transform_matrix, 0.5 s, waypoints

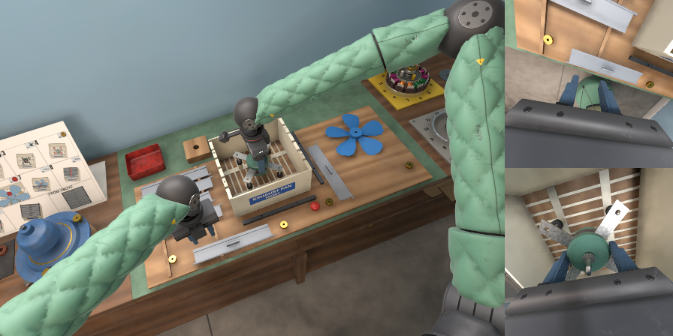R 730 -332 99, 0 0 -100, 87 -49 0, 72. L 658 -34 150, 0 -1 -100, -40 -92 0, 37. Base. Camera 290 65 879, 45 -38 -81, -75 -65 -11
right matrix: 0.491 0.871 0.002 0.730 0.871 -0.491 0.001 -0.332 0.002 0.001 -1.000 0.099; gripper: 0.072
left matrix: 0.918 -0.397 0.003 0.658 -0.397 -0.918 -0.006 -0.034 0.005 0.004 -1.000 0.150; gripper: 0.037
base: 0.000 0.000 0.000

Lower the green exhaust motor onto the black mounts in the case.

right matrix: 0.491 0.871 0.002 0.729 0.871 -0.491 0.001 -0.333 0.002 0.002 -1.000 0.095; gripper: 0.062
left matrix: 0.918 -0.397 0.003 0.658 -0.397 -0.918 -0.006 -0.035 0.005 0.004 -1.000 0.150
